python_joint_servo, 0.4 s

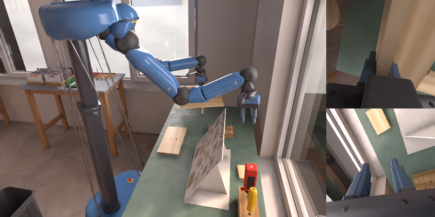R joints 39 38 79 -5 -112 -76, 518 -586 1053, 2 -12 -99, -58 80 -11, 39. L joints -22 45 51 0 -94 -8, 644 -11 967, 2 0 -100, -49 -87 -1, 19. Torso joints 765. Base. Camera -265 -1304 1648, 38 81 -46, 89 -45 -6
right.servo_j([0.673, 0.658, 1.385, -0.082, -1.948, -1.331])
right.gripper.move(0.039)
left.servo_j([-0.383, 0.783, 0.882, -0.003, -1.645, -0.131])
left.gripper.move(0.019)
torso.move(0.765)
base.move(0.000, 0.000, 0.000)

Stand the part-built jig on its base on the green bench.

right.servo_j([0.525, 0.658, 1.362, 0.037, -1.927, -1.111])
left.servo_j([-0.185, 0.736, 0.842, 0.457, -1.595, -0.073])
left.gripper.move(0.000)
